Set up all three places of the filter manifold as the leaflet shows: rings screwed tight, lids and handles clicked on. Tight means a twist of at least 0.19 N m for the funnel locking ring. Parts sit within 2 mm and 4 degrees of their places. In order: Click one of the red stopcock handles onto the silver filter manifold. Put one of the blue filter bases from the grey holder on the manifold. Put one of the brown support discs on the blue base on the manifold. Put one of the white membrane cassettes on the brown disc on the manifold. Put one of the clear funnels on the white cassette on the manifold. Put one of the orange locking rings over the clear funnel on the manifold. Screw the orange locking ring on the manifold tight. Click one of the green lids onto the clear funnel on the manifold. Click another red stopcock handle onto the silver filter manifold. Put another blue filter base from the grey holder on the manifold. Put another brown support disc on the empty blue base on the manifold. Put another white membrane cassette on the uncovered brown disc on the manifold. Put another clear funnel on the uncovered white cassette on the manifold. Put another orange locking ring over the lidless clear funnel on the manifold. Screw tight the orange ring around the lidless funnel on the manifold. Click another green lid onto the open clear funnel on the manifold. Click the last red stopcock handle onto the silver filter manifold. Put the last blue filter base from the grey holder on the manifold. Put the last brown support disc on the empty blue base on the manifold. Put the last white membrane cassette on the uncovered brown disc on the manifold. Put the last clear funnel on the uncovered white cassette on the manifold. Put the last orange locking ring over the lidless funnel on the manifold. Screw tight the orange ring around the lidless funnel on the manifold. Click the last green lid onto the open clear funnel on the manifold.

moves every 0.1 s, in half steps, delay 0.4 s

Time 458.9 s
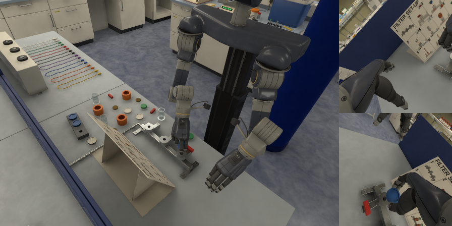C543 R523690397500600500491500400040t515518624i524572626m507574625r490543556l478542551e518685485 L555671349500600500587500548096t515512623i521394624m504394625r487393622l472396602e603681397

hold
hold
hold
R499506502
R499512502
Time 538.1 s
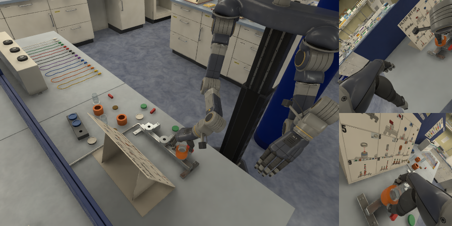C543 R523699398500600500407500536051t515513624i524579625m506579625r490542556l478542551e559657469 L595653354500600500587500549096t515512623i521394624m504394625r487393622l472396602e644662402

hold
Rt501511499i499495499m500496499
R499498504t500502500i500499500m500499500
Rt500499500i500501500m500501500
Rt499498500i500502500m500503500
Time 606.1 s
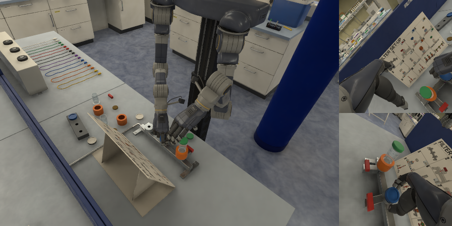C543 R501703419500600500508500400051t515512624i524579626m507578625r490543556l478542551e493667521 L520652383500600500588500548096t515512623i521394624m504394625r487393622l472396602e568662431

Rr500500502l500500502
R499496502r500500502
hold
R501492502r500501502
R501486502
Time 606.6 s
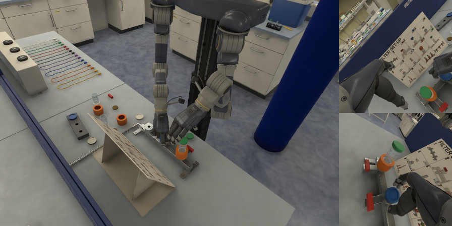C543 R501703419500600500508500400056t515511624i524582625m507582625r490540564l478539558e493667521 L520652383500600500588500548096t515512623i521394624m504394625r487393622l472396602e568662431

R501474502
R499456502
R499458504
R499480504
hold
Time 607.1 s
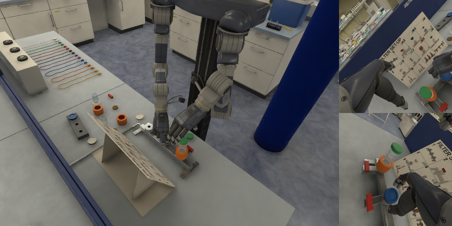C543 R502701419500600500508500400056t515511624i524582625m507582625r490540566l478539559e493667521 L520652383500600500588500548096t515512623i521394624m504394625r487393622l472396602e568662431

R501498502
hold
Ri499501500
Rt500495501i498507501m499490497
Rt500486501i495515501m498471481
Rt500481499i494518499m499465462
Rt501483497i494515497m501476460
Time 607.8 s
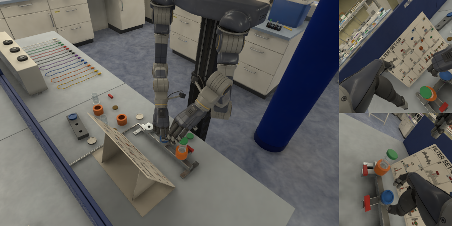C543 R502694419500600500508500400056t515511624i524582625m507582625r490540566l478539559e493667519 L520652383500600500588500548096t515512623i521394624m504394625r487393622l472396602e568662431

Rm501491475
Rm501497490
Rm500499494
Rm500500495
Rm500501497
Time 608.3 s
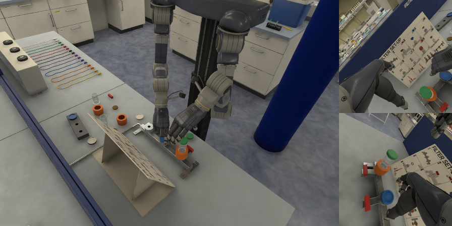C543 R502694419500600500508500400070t515489623i516605624m506544581r490540566l478539559e493667519 L520652383500600500588500548096t515512623i521394624m504394625r487393622l472396602e568662431

hold
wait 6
R485498516500502500500t500504501i500498500
R467498534500506500500t499516502i499490502
R448500555500510500500t499517498i499487501
R435500570500512500500t500514494i500485495
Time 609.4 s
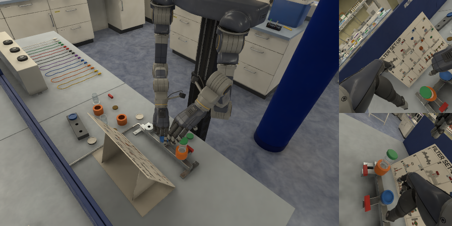C543 R502694419500600500508500400072t515488623i516606624m506544574r490540566l478539559e493667519 L520652383500600500588500548096t515512623i521394624m504394625r487393622l472396602e568662431

R427500574500512500500t500511487i500488491
R425500573500512500500t501510486i501488484
R427500574500514500500t501506498i500496498r500500499
R427500574500514500500t500501498i500500497
R427498574502514501500t500500498i500500499
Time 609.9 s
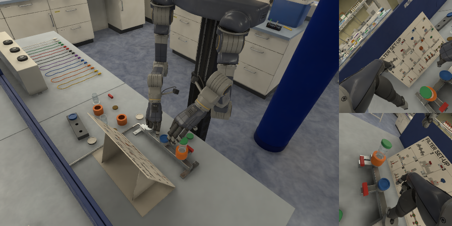C543 R491694429500600500501500400046t515506621i515590624m506544574r490541566l478539559e493669529 L520653383500600500588500548096t515512623i521394624m504394625r487393622l472396602e568662431

R427498576502514501500t500504496i501494496m500500498r500500499l500500499
R427500576500514500500t500508498i501491498m500500497r500500497l501500497
R427500574500512500500t499498501i499501500m500500501r500500501l501500501
R425500573502512501500t500499501i500501500m500500501r500500501l500500501
R425500573502514501500t500497497i500503496m500500502r500500502l500500502
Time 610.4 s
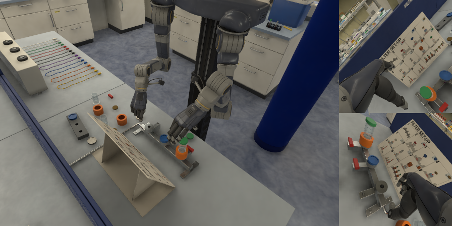C543 R470694450500600500488500401033t516515611i515581613m506544574r490540566l478539559e497669544 L520652383500600500588500548096t515512623i521394624m504394625r487393622l472396602e568662431

R428502572500514500500t500499500i500500499
R427504574500514500500t500503499i500497499m500500497r500500498l500500498
R427508574500514500500t500500499i500500499m500499500r499500500l501500500
R428512572500514500500t500503498i500498498m500500499r500500499l500500499
R430522571502514501500t501506497i501495496m500500497r500500497l500500498
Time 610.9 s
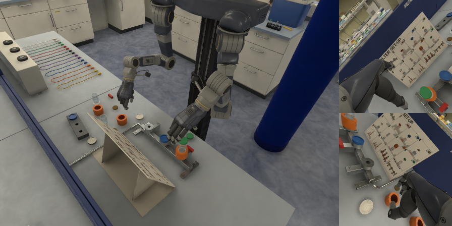C543 R448694472500600500474500403029t516517608i516577609m506544574r490540566l479539559e503668549 L519652384500600500588500548096t515512623i521394624m504394625r487393622l472396602e568662431

R436532566502512501500t501498499i500502499m500500501r500500501l500500501
R454538547500510500500t500496500
R475538526500508500500m500500503r500500502
R492524512
R498508506501502502500
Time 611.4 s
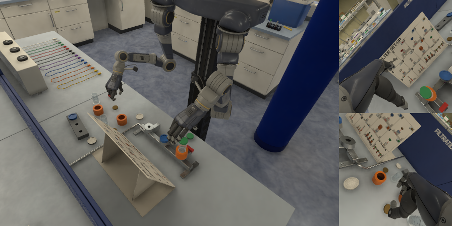C543 R429698490500600500463500407024t516520607i516574607m506543572r490540564l479539558e503669545 L519652384500600500588500548096t515512623i521394624m504394625r487393622l472396602e568662431

hold
hold
hold
hold
R502498501
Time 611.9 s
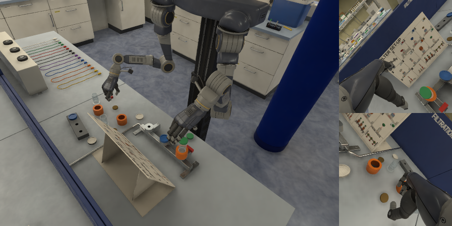C543 R422705497500600500457500410029t516516607i516578607m506543574r490540566l479539560e503669543 L519652384500600500588500548096t515512623i521394624m504394625r487393622l472396602e568662431

R502498499
hold
hold
hold
R499518502
R498536499
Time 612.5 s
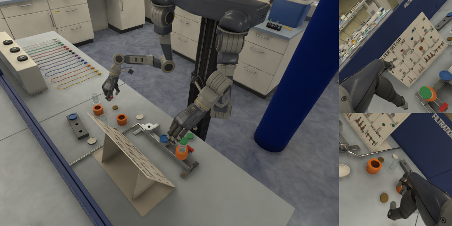C543 R423705496500600500457500410029t516516607i516578607m506543574r490540566l479539560e503669543 L519652384500600500588500548096t515512623i521394624m504394625r487393622l472396602e568662431

R500552500
R500560500
R501566502
R501562502
R501544502
R501522502
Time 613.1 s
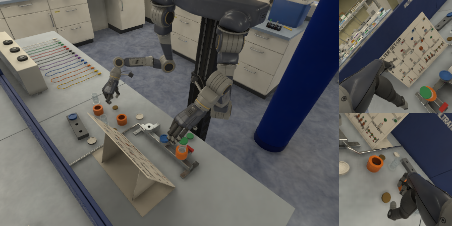C543 R422712496500600500457500410029t516516607i516578607m506543574r490540566l479539560e503669544 L519652384500600500588500548096t515512623i521394624m504394625r487393622l472396602e568662431

hold
R501502502
hold
hold
Rt501504500i501496501
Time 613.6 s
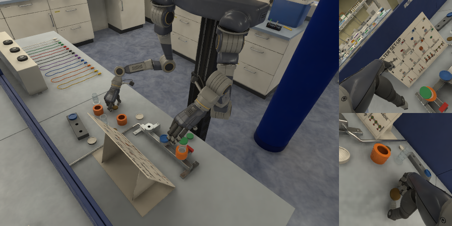C543 R422726496500600500457500410029t516516607i516578607m506543574r490540566l479539560e503669544 L519652384500600500588500548096t515512623i521394624m504394625r487393622l472396602e568662431

Rt501512500i501488501
hold
Rt501509500i500495500
Rt500496499i500499499
Rt500498498i501496498m500500498r500500498l500500498
Rt500501498i501493497m500500497r500500497l501500497
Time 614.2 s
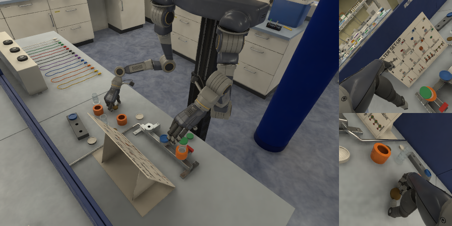C543 R422726496500600500457500410018t516524607i517570608m506543574r490540566l479539560e503669544 L519652384500600500588500548096t515512623i521394624m504394625r487393622l472396602e568662431

Rt500504498i501495498m500500497r500500497
R500494500t501507499i501494499m500500497r500500497l501501497
R502478499m500500497r500500497
R506458495498498499500i501493498m500500497r500500497l500500498
R517434486500494500500t500506498m500500497r500500497l500500498
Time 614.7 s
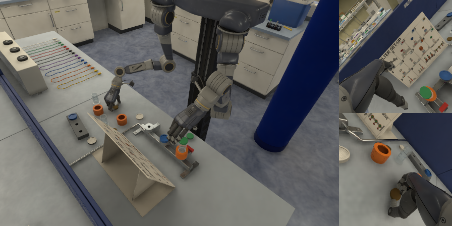C543 R422727496500600500457500410019t516522606i517568607m506543572r490540564l479539557e503669544 L519652384500600500588500548096t515512623i521394624m504394625r487393622l472396602e568662431

R531418474500492500500m500500497l500500498
R548424460500492500500m500500497r500501497l500501498
R558438447500492500500
R565450438501492498500t500505498m500501498l500501499
R568458435501492498500
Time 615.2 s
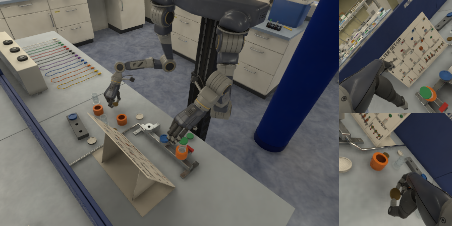C543 R424715494500600500460500409018t517523607i517568608m506543567r490540559l479540554e504668545 L519652384500600500588500548096t515512623i521394624m504394625r487393622l472396602e568662431

R572466434500490500500m500501498r500501499l500501499
R572472434498490499500
R572476434498492499500
R573478432500492500500r499502499
R573482430500492500500
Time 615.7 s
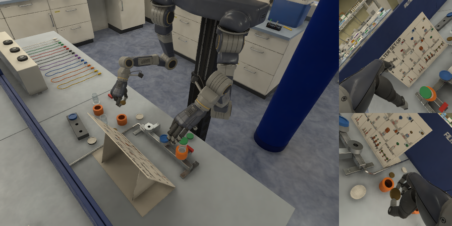C543 R441700477500600501467501406018t517523607i517568608m506544564r490541557l478541552e505668550 L519652384500600500588500548096t515512623i521394624m504394625r487393622l472396602e568662431

R575486431498492499500
R575488431498490499500
R575488431500490500500
R575490431500492500500
R573494430498492499500
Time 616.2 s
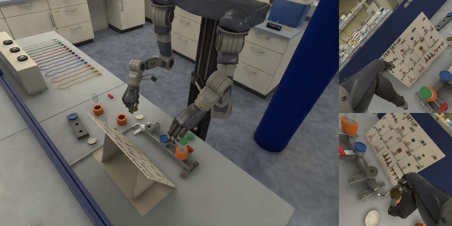C543 R462695458500600500475500403019t517523607i517568608m506545563r490543556l478542551e500668549 L519652384500600500588500548096t515512623i521394624m504394625r487393622l472396602e568662431

R573494430498492499500
R575494433498492499500e495496436
R575496433500492500500
R574496435500492500500
R558496447498492499500
